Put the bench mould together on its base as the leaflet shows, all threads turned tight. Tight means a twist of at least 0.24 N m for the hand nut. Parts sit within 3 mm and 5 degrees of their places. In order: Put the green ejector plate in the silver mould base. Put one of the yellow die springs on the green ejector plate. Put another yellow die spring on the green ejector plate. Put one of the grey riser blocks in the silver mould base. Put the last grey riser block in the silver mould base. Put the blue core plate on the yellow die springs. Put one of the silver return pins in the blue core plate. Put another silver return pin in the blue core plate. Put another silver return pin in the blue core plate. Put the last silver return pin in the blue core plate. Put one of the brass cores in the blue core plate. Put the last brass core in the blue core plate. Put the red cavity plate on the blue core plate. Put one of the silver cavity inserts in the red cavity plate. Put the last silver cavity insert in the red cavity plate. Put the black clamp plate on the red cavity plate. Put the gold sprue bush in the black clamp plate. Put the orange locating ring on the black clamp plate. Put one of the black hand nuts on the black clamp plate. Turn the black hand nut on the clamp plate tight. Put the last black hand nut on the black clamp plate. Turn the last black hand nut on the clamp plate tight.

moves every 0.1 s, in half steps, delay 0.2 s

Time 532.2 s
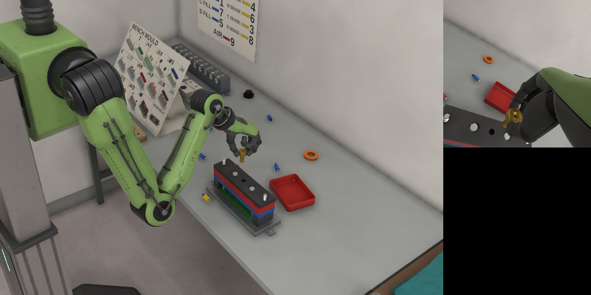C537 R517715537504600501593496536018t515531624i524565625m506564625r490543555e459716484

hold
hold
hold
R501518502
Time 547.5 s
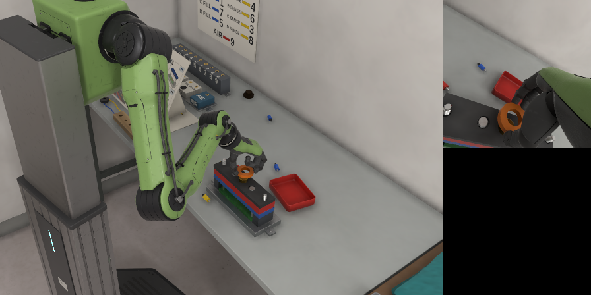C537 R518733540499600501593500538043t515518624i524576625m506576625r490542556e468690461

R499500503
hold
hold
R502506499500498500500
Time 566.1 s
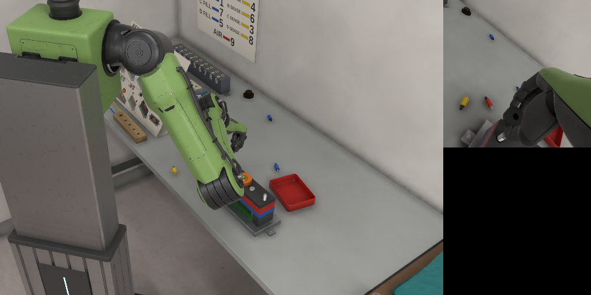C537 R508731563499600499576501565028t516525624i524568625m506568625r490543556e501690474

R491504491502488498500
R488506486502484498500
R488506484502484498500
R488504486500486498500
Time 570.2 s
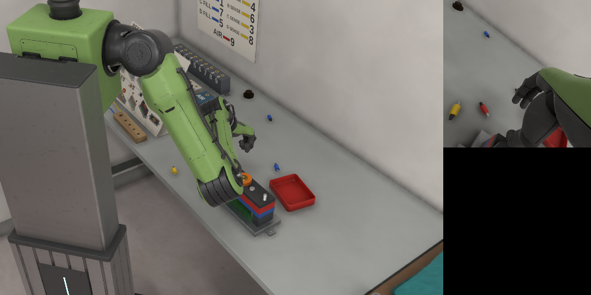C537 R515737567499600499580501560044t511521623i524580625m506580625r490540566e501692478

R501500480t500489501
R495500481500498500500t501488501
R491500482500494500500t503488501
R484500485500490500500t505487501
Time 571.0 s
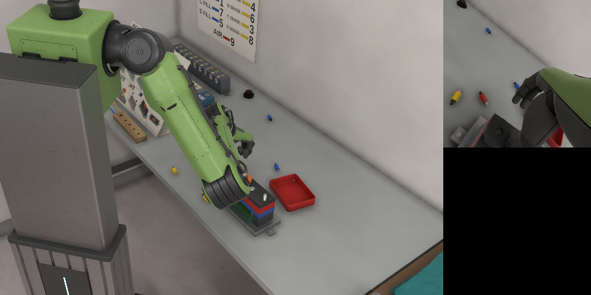C537 R511737561499600500574501567059t511506624i524580625m506580625r490540566e503687471

R478498513500488500500t507503500
R481500515500490500500t505506500
R485500518502494500500t504508500
R489500520502496500500t504510500
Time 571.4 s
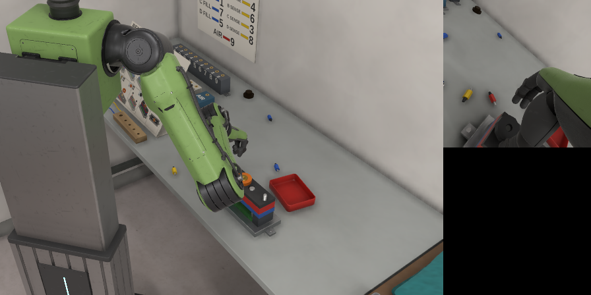C537 R508737563500600499569501572061t516504624i524580625m506580625r490540566e500690471

R495498521t503511500
R500500522500500500500t501513500
R505500521500502500500t499513500
R511500518500504500500t497514500
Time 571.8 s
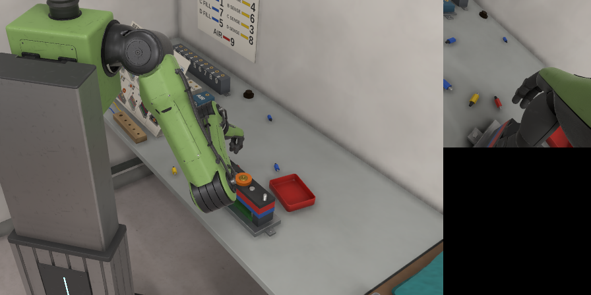C537 R506737567499600500568501573056t521508624i524580625m506580625r490540566e496693474

R516500513500506500500t495511500
R519502507500508500500t494509499
R522502503500510500500t493505499
R523502498500512500500t493500500
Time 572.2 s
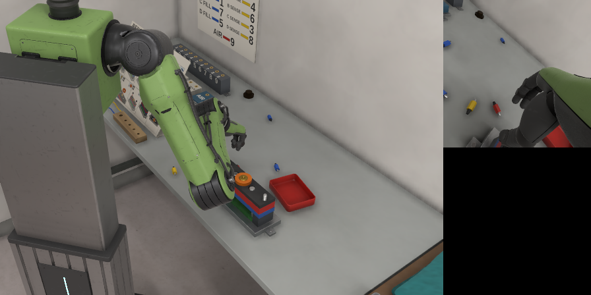C537 R509737570499600500572501570043t519522624i524580625m506580625r490540566e496695478

R521500493500510500500t494496500
R520500489500510500500t495494500
R518500487500510500500t497492500
R515500482500510500500t497491500
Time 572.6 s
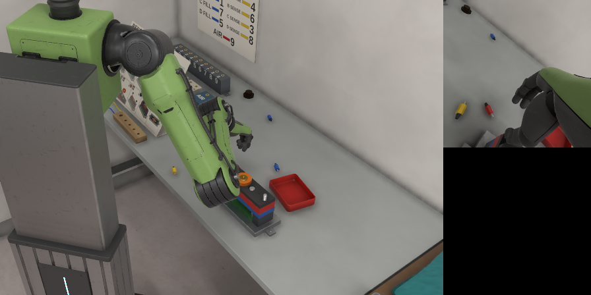C537 R513737569499600500577501564043t514522624i524580625m506580625r490540566e500693479

R511500480498508500500t497490501
R503500478t498489501
R500500478500500500500t498489501
R493500479500496500500t500487500
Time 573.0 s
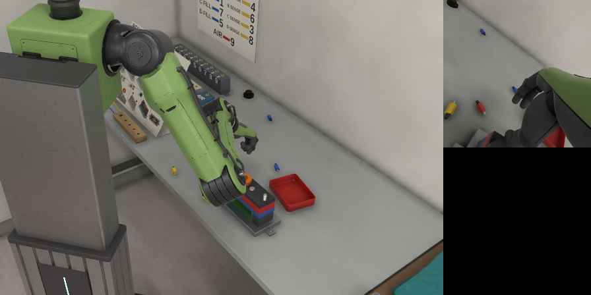C537 R516737565499600499580501560044t512521624i524580625m506580625r490540566e502690477

R489500482500494500500t502486500
R484498487500490500500t504486500
R481498493502488500500t506489500
R480498499502488500500t506493500
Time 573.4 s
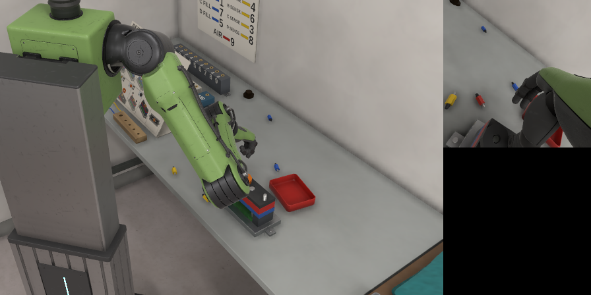C537 R513738561500600499577501564056t510509624i524580625m506580625r490540566e504688472

R479498503500488500500t507498501
R479498507500488500500t507502501
R480498511500490500500t505505501
R482500513500492500500t505507500
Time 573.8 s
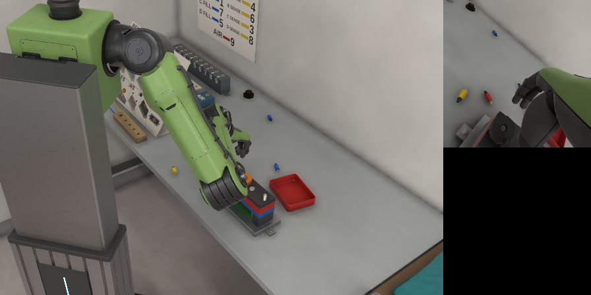C537 R509738562500600499571501571062t515503624i524580625m506580625r490540566e502688471

R485500518500494500500t503509500
R489500518502496500500t502510500
R495500521502498500500t501512500
R500500522t500513500
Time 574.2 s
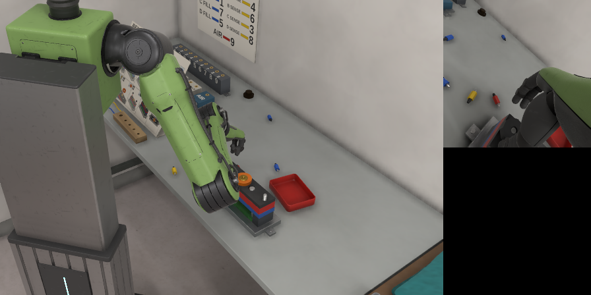C537 R506737564499600500568501574060t517505624i524580625m506580625r490540566e497691472

R507500521500502500500t499514500
R511502518500504500500t497515499
R516502513498506500500t495513499
R521502507498508500500t494509499
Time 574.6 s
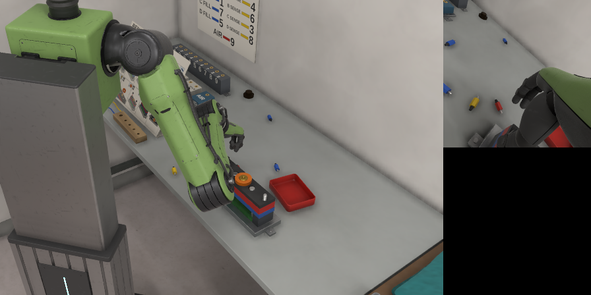C537 R507737569499600500569501572049t521516624i524580625m506580625r490540566e496694477

R522502501500510500500t493505499
R521502497500510500500t494500500
R521500493500512500500t495497500
R520500489500512500500t496494501
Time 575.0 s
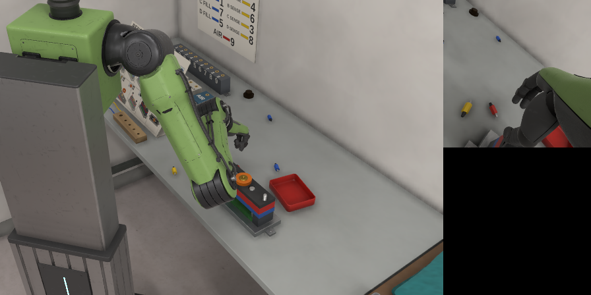C537 R511738570499600500574501568041t516524623i524580625m506580625r490540566e498694479

R518500487500510500500t498493501
R513502484500508500500t498492501
R509502479500506500500t498491500
R506500477t498489500
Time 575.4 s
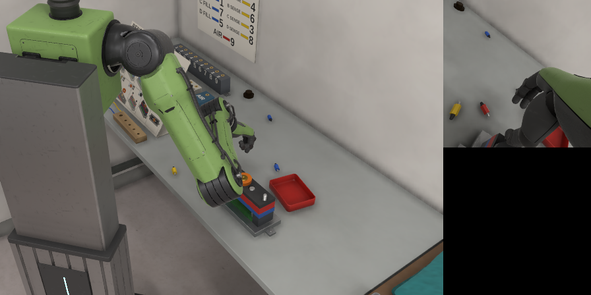C537 R515738567499600500579501561044t514521624i524580625m506580625r490540566e501692478

R502500476t499487500
R495500479500498500500t500486501
R488500484500494500500t502485501
R483498489500490500500t505486501
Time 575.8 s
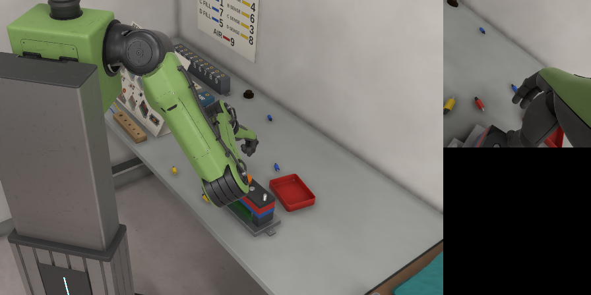C537 R515738563499600500579501561048t509517624i524580625m506580625r490540566e504688474

R481498493500490500500t506489500
R480496499500488500500t507494500
R479498503500488500500t508498500
R479498507500488500500t506503500
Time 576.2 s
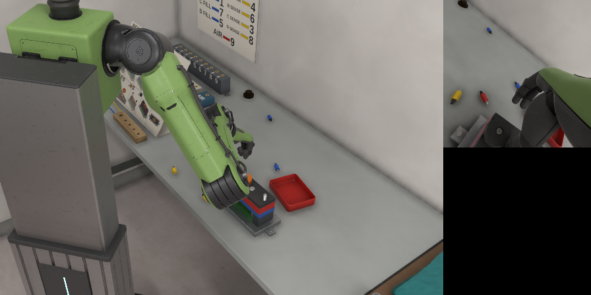C537 R511738561500600499574501568061t514504624i524580625m506580625r490540566e503687471

R480500509502490500500t504505500
R489500508502494500500t504507500
Rt503509500
Rt501510500
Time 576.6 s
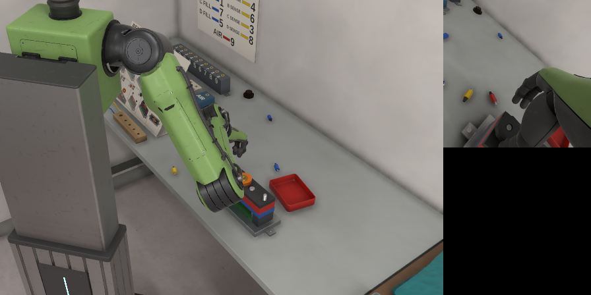C537 R508738562499600500569501572060t517505624i524580625m506580625r490540566e500689470

Rt501512500
Rt501513500
R499498504500500500500t500514500
R494498509500498500500t500515500
R491498517500496500500t500516500
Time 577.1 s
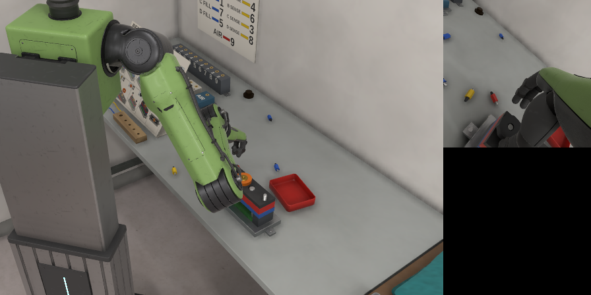C537 R508738562499600499569501572058t516507624i524580625m506580625r490540566e500689470

R491498521500496500500t501517499
R494498525t503518499
R500500526t504519499
R506500525t502520498
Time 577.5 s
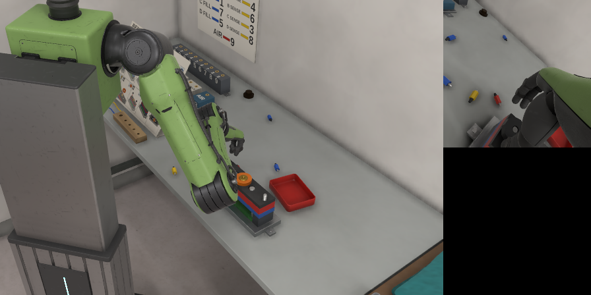C537 R506738565499600499567501574058t517507625i524580625m506580625r490540566e496692473

R513502520500504500500t498520498
R516504513500506500500t495514498
R517502509500508500500t494506499
R517500505500508500500t496498500
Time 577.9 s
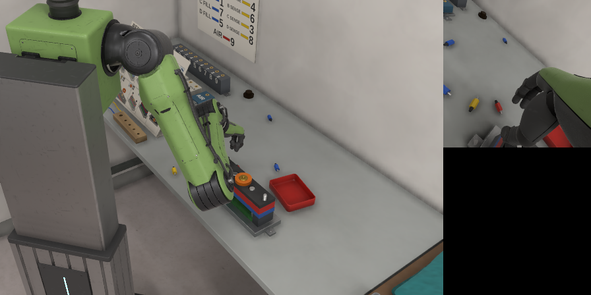C537 R508738570499600500570501572037t517528623i524580625m506580625r490540566e496695477

R520498501500510500500t498489501
R521498497500512500500t499486501
R521500493500512500500t500487501
R520502487500510500500t499489501
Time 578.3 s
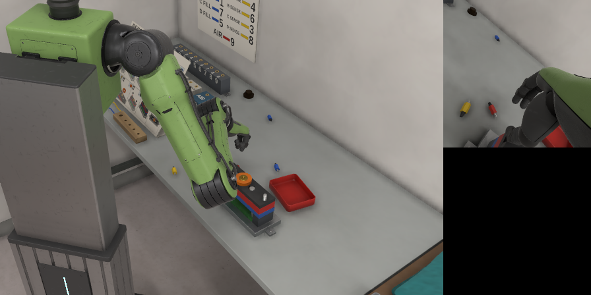C537 R512738570499600500575501567043t516522623i524580625m506580625r490540566e498694479

R515502480498508500500t498490501
R510502477498508500500t496490500
R506502475t495488500
R502502472t494486500
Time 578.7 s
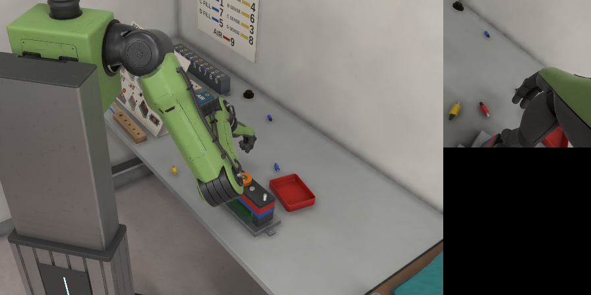C537 R515738568499600500579501561045t519520624i524580625m506580625r490540566e501692478

R496502473t493484500
R490502476500494500500t494481501
R485502481500490500500t498479501
R481498489500488500500t504482500
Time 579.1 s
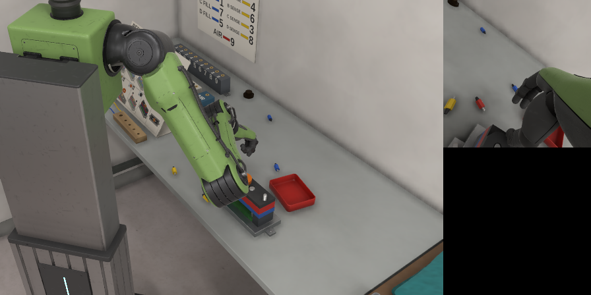C537 R514738563499600500578501563051t508514624i524580625m506580625r490540566e503688474

R481498495500488500500t505490500
R482498501500488500500t506497500
R481500503500488500500t503508500
R481500507500488500500t502512500
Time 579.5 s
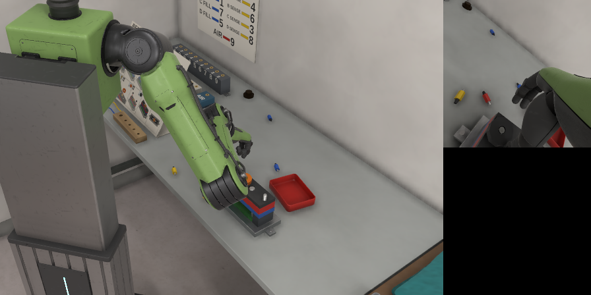C537 R511738562500600499573501568064t513500624i524580625m506580625r490540566e502687471

R480500511500490500500t501513500
R483500518500494500500t503512500
R489500520500496500500t504512500
R494500523t504513500
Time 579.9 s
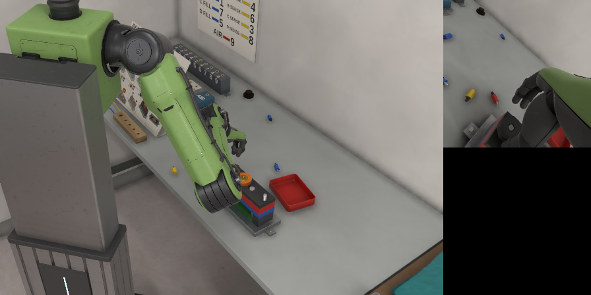C537 R506738563500600499568501574059t512506624i524580625m506580625r490540566e498690471

R500500524502500500500t505515500
R504500523502502500500t503517500
R511502520500504500500t500518499
R516502515500506500500t496515499
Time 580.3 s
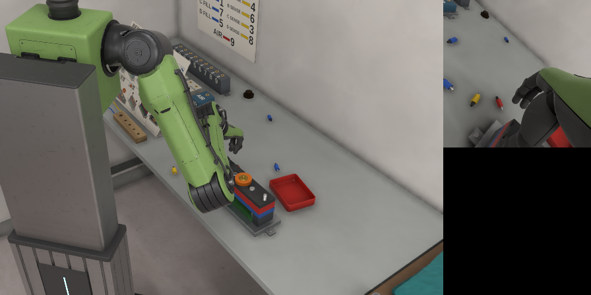C537 R506738567499600500567501574055t520510625i524580625m506580625r490540566e495694475

R519502509500508500500
R522502503500508500500t494503499
R520500501500510500500t495498500
R521500497500512500500t495495500
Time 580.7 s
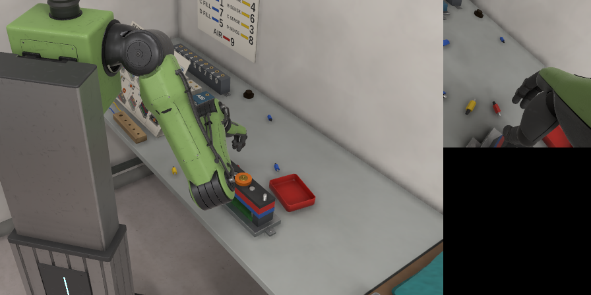C537 R509738570499600500571501570039t518525623i524580625m506580625r490540566e497695478

R519500493500510500500t496493501
R518500487500510500500t498492501
R517500482500510500500t498491501
R513500480498508500500t498489500
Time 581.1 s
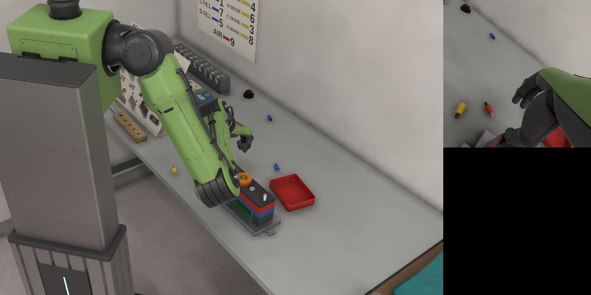C537 R514738569499600500577501564043t515522624i524580625m506580625r490540566e500693478

R507500479t497488500
R500500478t498487500
R494500477500498500500t498486500
R489500480500496500500t501484501
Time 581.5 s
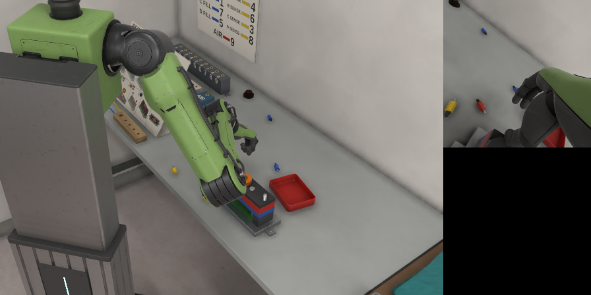C537 R515738565499600499579501561044t512521623i524580625m506580625r490540566e503690476

R484500485502492500500t503483501
R481498491502490500500t506487501
R480498497500488500500t507492500
R479498503500488500500t507498500
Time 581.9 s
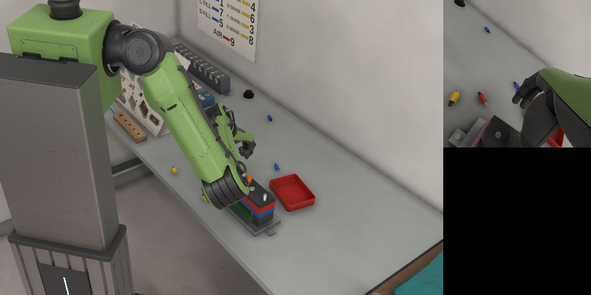C537 R513738561499600499576501565059t510506624i524580625m506580625r490540566e503687471

R479498505500488500500t505502500
R480500509500488500500t504505500
R482500513500490500500t504507500
R483500516500494500500t502509500
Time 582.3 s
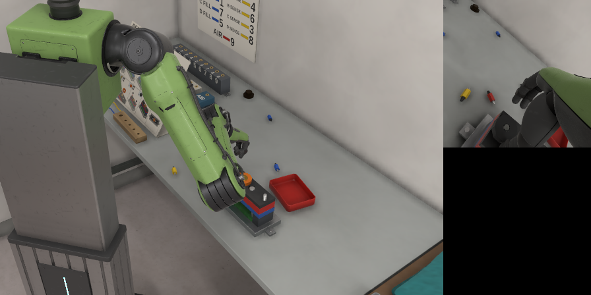C537 R508738562500600499569501573061t516504624i524580625m506580625r490540566e500689471

R489500518500496500500t502510501
R495500519t501511501
R499500520t501513500
R505502521t499514500
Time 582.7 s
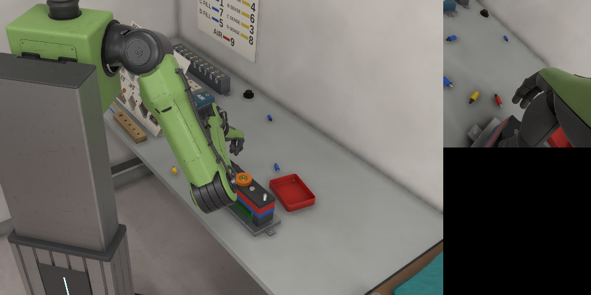C537 R506738565500600499567501574059t518506625i524580625m506580625r490540566e496693473

R511502520502504500500t498514499
R516502515500506500500t496513499
R519502509500508500500t494510499
R520502503500510500500
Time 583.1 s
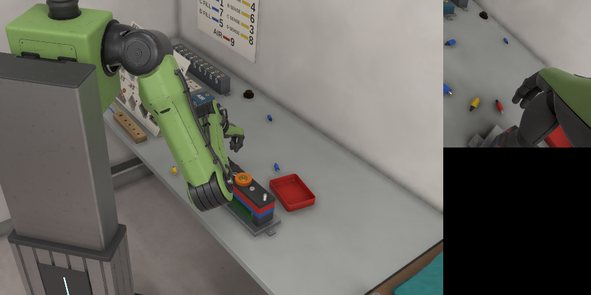C537 R507738569499600500569501573049t520516624i524580625m506580625r490540566e495695477

R523500498500510500500t493501500
R521500495500510500500t494497500
R520502491498510500500t495495500
R518502487498510500500t496493500
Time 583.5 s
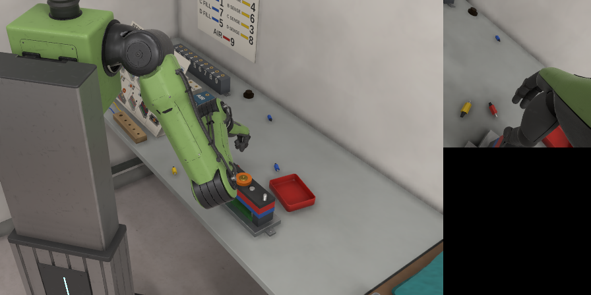C537 R511738570499600500574501567042t515523624i524580625m506580625r490540566e498694479

R517500482500510500500t498491500
R511500480500508500500t498490501
R508500477t498489501
R502500476t498487501
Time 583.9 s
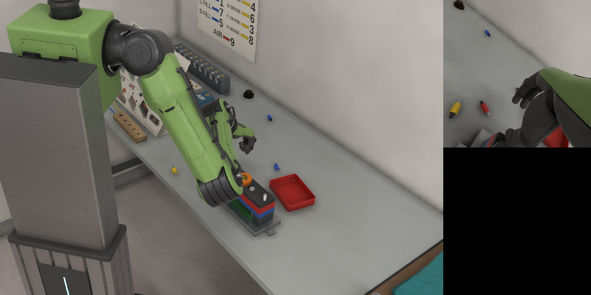C537 R515738567499600500579501561044t514521624i524580625m506580625r490540566e501692477

R495500479500498500500t499486500
R491500480500496500500t501485500
R484500485500492500500t504485500
R481498491502490500500t507488501
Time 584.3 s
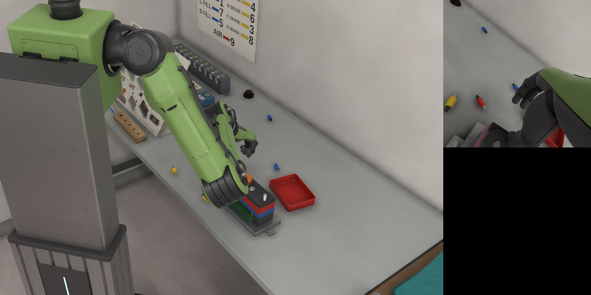C537 R515739563499600499578501562049t509516624i524580625m506580625r490540566e503688473

R480498497502488500500t507492500
R480498501500488500500t508497501
R479498507500488500500t506502500
R480500509500490500500t504505501
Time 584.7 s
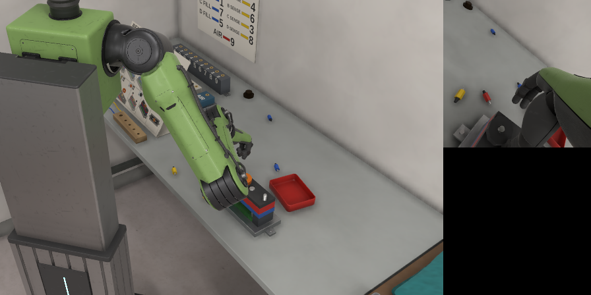C537 R511739561499600500572501569062t514503624i524580625m506580625r490540566e502687470

R487500506500494500500t504507501
Rt502509501
Rt501510500
Rt501511500
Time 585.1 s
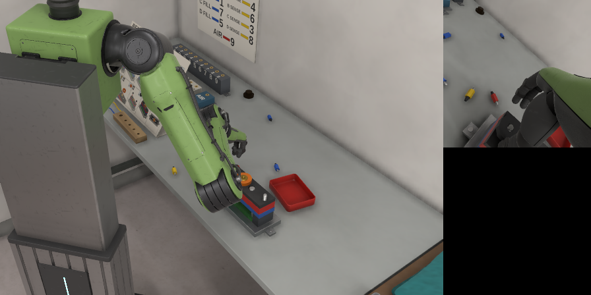C537 R508739562500600499569501573059t517506625i524580625m506580625r490540566e500689470

Rt501512499
Rt500512499
R501500504t500513499
Rt500514499
R496500510500498500500t500515499
R491500517500496500500t499516499
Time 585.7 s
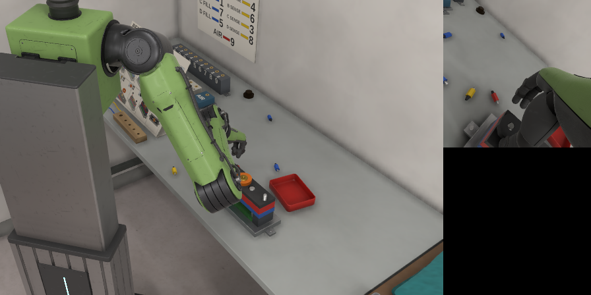C537 R508739562499600499569501573057t517508624i524580625m506580625r490540566e500689470

R491498521502496500500t500517499
R494498525502496500500t503518499
R500500526t504519499
R504500527500502500500t503521498
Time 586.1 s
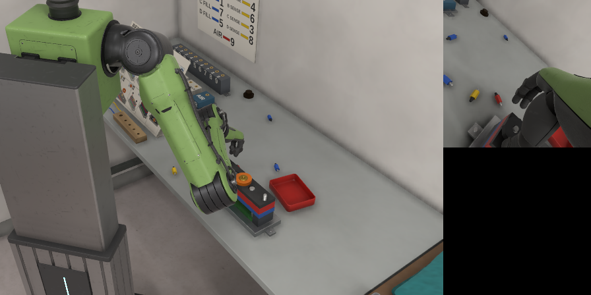C537 R506739564499600499567501575058t514507624i524580625m506580625r490540566e496692472

R511502522500504500500t499521498
R516502515500506500500t495516497
R519502507500508500500t494506499
R517500505500508500500t496496500
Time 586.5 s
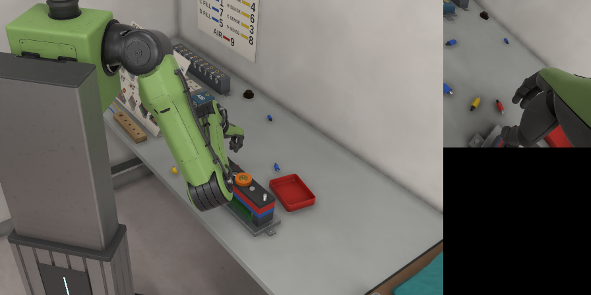C537 R507739569499600500569501573037t518528623i524580625m506580625r490540566e495695477

R518498501498510500500t498489502
R520498499500510500500t499486502
R521500493500510500500t499486501
R520502487500510500500t498488501
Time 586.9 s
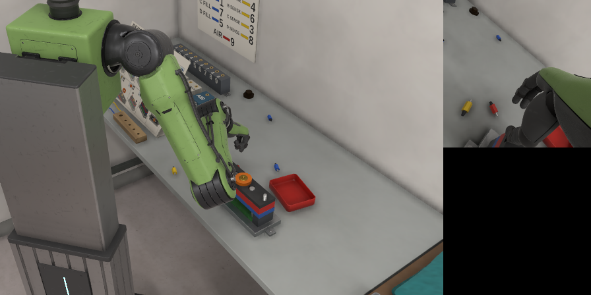C537 R512738570499600500574501567044t516520624i524580625m506580625r490540566e498694479

R517502480498510500500t497489500
R512502476498508500500t495489500
R508502475t494488500
R502502474500502500500t493486500
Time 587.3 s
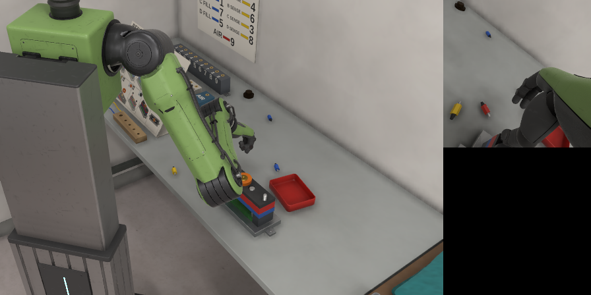C537 R515738567499600500579501562045t518520624i524580625m506580625r490540566e501692478

R496502473500500500500t493484500
R492502474500496500500t495481500
R485500479500492500500t499479500
R482498487500488500500t504480500
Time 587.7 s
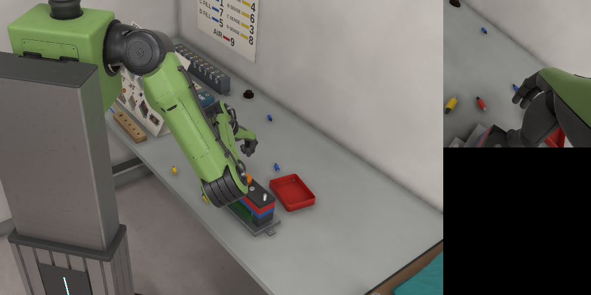C537 R515739563499600500578501562046t508519623i524580625m506580625r490540566e503689474

R481498495500488498500t506491500
R482500499500488500500t505503501
R481500503500488500500t503511501
R481500505500490500500t502512500
